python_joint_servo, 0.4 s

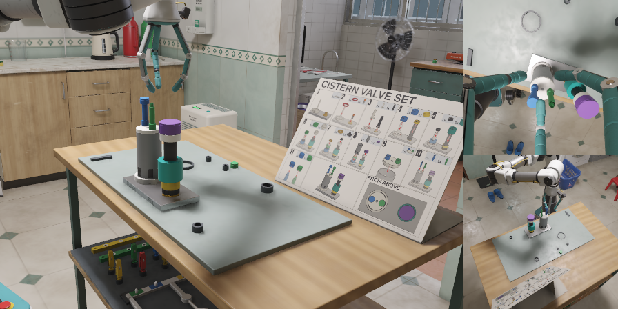R joints 68 91 -49 113 -83 106 -38, 358 -429 1052, -1 0 -100, -49 -87 0, 48, tips 0 -30 199, 26 15 200, -27 15 199. Torso joints 350. Base. Camera -410 -1215 1240, 76 57 -31, 61 -80 3
arm.servo_j([1.183, 1.586, -0.856, 1.964, -1.450, 1.843, -0.666])
arm.gripper.move(0.048)
arm.move_thumb(0.000, -0.030, 0.199)
arm.move_index(0.026, 0.015, 0.200)
arm.move_middle(-0.027, 0.015, 0.199)
torso.move(0.350)
base.move(0.000, 0.000, 0.000)

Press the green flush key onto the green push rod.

arm.servo_j([1.131, 1.357, -0.893, 1.610, -1.665, 1.784, -0.246])
arm.move_middle(-0.027, 0.015, 0.200)
